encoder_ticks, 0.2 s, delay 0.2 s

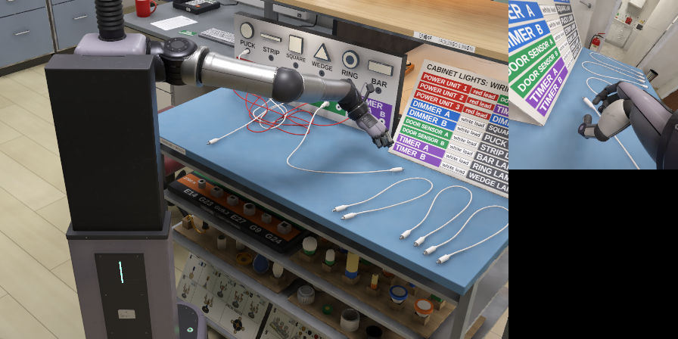R joints 103 111 57 73 44 70 -39, 158 -742 917, 22 -39 -89, -87 -49 -1, 13, tips 14 21 90, 14 57 91, 5 37 62, -9 34 56. Torso joints 836. Base. Camera -1421 -322 1796, 85 -2 -52, -2 -100 1
3218,3312,2697,2883,2548,2847,1605,13,14,21,90,14,57,91,5,37,62,-9,34,56,836,0,0,2048

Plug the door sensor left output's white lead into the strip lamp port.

3204,3376,2669,2865,2533,2761,1590,13,14,22,90,14,57,91,5,37,62,-8,34,56,836,0,0,2048
